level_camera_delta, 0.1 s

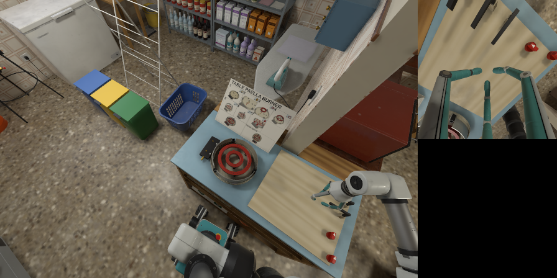R 530 856 132, 2 100 -2, -49 -1 -87, 31, tips 0 -22 199, 19 11 200, -19 11 199. Base. Camera 1799, -1 88 48, 100 1 0

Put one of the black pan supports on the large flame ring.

R578496466501510499499t500500500i501500500m500500500 B500500500
